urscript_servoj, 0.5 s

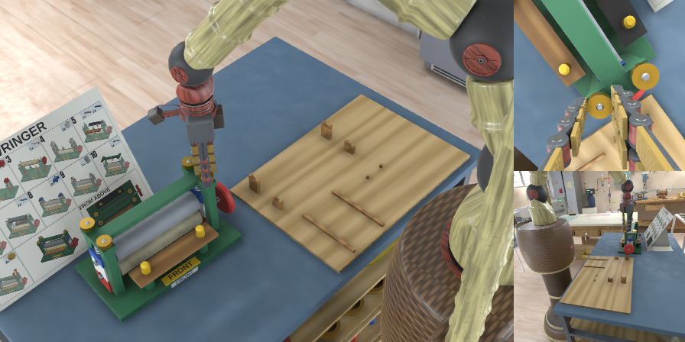R joints -16 21 37 83 0 39 141, 596 162 1053, 0 0 -100, 81 -58 0, 27. Torso joints 407. Base. Camera -245 782 2110, 52 -47 -71, -70 -71 -4
servoj([-0.2754, 0.3726, 0.6373, 1.4554, 0.0034, 0.6750, 2.4677])
rq_move(202)
set_torso([0.407])
set_base([0.000, 0.000, 0.0000])

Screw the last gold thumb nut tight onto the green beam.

servoj([-0.2780, 0.3739, 0.6360, 1.4571, -0.0066, 0.6729, 1.2938])
rq_move(173)
set_base([0.000, 0.000, 0.0001])
